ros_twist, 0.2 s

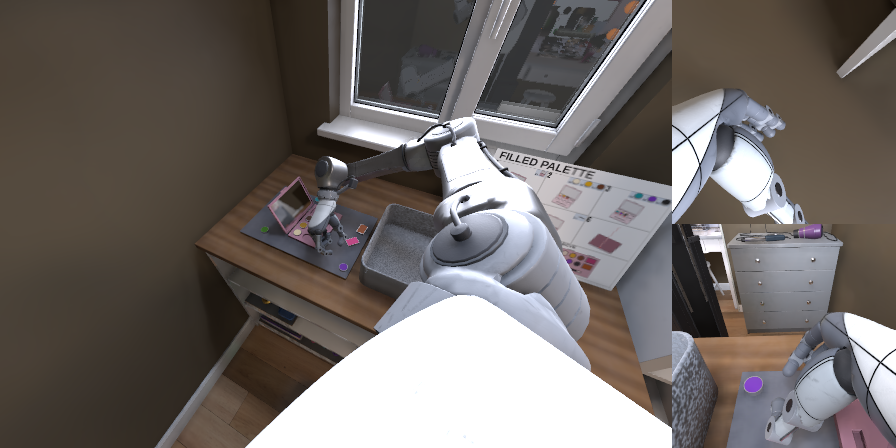R 419 -352 853, -56 -2 -83, -3 100 -1, 15, tips 16 28 122, 18 72 124, 7 47 80, -11 43 71. L 451 425 1299, 89 -39 -23, -35 -92 18, 104, tips 9 10 133, 25 -112 135, 6 -113 135, -11 -113 131. Base. Head -44 48. Camera 110 -54 1450, 48 -46 -75, -69 -72 0

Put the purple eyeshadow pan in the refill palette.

right_twist: {linear: {x: -0.098, y: 0.027, z: -0.017}, angular: {x: 0.00, y: 0.19, z: -0.18}}
right_gripper: {position: 0.015}
right_thumb: {thumb_x: 0.000, thumb_y: 0.000, thumb_z: 0.000}
right_index: {index_x: 0.000, index_y: 0.000, index_z: 0.000}
right_middle: {middle_x: 0.000, middle_y: 0.000, middle_z: 0.000}
right_ring: {ring_x: 0.000, ring_y: 0.000, ring_z: 0.000}
left_twist: {linear: {x: 0.000, y: 0.000, z: 0.000}, angular: {x: 0.00, y: 0.00, z: 0.00}}
left_gripper: {position: 0.104}
left_thumb: {thumb_x: 0.000, thumb_y: 0.000, thumb_z: 0.000}
left_index: {index_x: 0.000, index_y: 0.000, index_z: 0.000}
left_middle: {middle_x: 0.000, middle_y: 0.000, middle_z: 0.000}
left_ring: {ring_x: 0.000, ring_y: 0.000, ring_z: 0.000}
cmd_vel: {linear: {x: 0.000, y: 0.000}, angular: {z: 0.00}}
head: {pan: 0.00, tilt: 0.00}
